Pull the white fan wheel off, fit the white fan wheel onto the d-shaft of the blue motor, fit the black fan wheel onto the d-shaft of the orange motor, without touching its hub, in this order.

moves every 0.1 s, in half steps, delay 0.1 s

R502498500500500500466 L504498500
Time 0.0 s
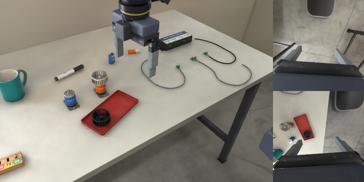C540 R499583377500600500567500426110e575505379 L571569262500600500567500426110e649505264

R496502510500504502500
R484512526500510506500
R470522548498516510500
R455532568496522514500 L502500500
R447536578496526516500
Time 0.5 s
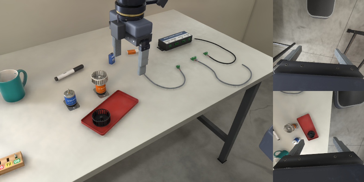C540 R494587384495600499560502420088e573506379 L571569262500600500567500426110e649505264

R447538578496526516500
R447540580496528516500
R449540578494528514500
R449542576494528514500
R449548576494528514500
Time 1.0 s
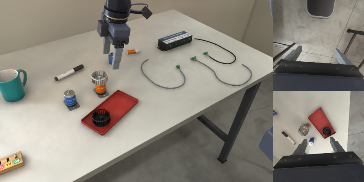C540 R479598406482598497537504407076e561514381 L571569262500600500567500426110e649505264

R453554568494528514500
R457564564492528514500
R468564550492524512500
R480554530494518510500
R492532512498512506500
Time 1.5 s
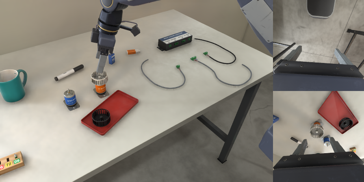C540 R468615423471596497513500401076e549527388 L571569262500600500567500426110e649505264

hold
R502500500
hold
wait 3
R504496498
hold
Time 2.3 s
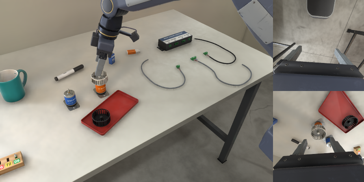C540 R467618423469595497509500400076e547530389 L571569262500600500567500426110e649505264

hold
hold
R502506500
R500516500
R500524500
R500526500
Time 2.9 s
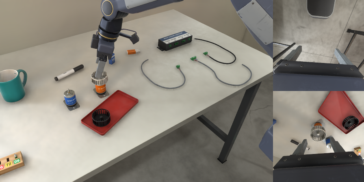C540 R467620423469595497509500400076e547530389 L571569262500600500567500426110e649505264

R502530500
R504536500
R504530500
R502522498
R502510498
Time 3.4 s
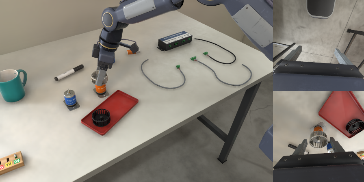C540 R467629423469595497509500400076e544534390 L571569262500600500567500426110e649505264

hold
hold
R502498500498500500467
hold
hold
hold
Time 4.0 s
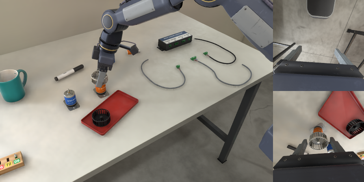C540 R467630423469595497509499400076e544535391 L571569262500600500567500426110e649505264

R504496500
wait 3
R504494500
R504490500
R504486500
R504482500
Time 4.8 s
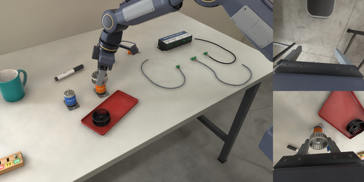C540 R467630423469595497509499400059e544535391 L571569262500600500567500426110e649505264

R504476500
R504472500
R504466500
R502472500
R496474500
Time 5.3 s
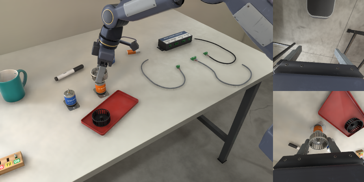C540 R467625423469595497509499400059e545533390 L571569262500600500567500426110e649505264

R490470500
R486472498
R486480498
R492490498
R498494500
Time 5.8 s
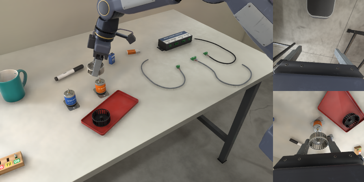C540 R464619423470595497509499400059e545533390 L571569262500600500567500426110e649505264

hold
hold
R516496512500488502500
R532496526500472502500
R552494544500456500500
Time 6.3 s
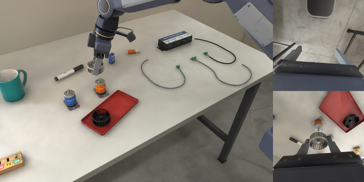C540 R465619425469595495516500401059e545533391 L571569262500600500567500426110e649505264

R564494555500446498500
R570498561500442500500
R568506559500440500500
R560528550500438500500
R548554540500440500500
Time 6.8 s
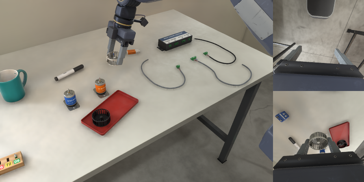C540 R482619439476595480563500422059e552534404 L571569262500600500567500426110e649505264

R532574524500440500500
R518580510500440500500
R508570502500450500500
R504556500502464500500
R502536500502482502500
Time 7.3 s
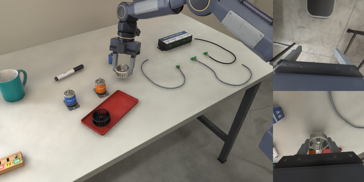C540 R487639444490595471593499464059e549550414 L571569262500600500567500426110e649505264

R502524498500494502500
R502514500
R502508500500500500500
R504504500
hold
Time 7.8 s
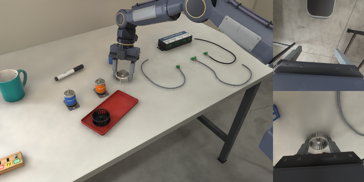C540 R487644444491595470595500469059e547556415 L571569262500600500567500426110e649505264

hold
R502498500
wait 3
R502498500500500500521
hold
hold
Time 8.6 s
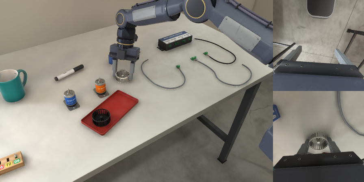C540 R487644444491595470595499469059e547556415 L571569262500600500567500426110e649505264

hold
hold
hold
R502494498500506502500
R502490498500520502500
R502488500500538502500
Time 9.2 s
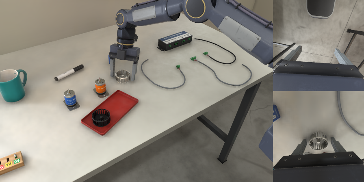C540 R487644444490595471594500467080e547555415 L571569262500600500567500426110e649505264

R502492502500556500500
R500496500500570500500
R500496500500574500500
R502496502500574500500
R502498502500572500500
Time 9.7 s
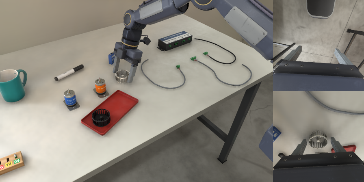C540 R487643444476595480564500423080e550545411 L571569262500600500567500426110e649505264

R500498500500574500500
R502496502500576500500
R502496502500574500500
R502498502500574500500
R502498502500574500500
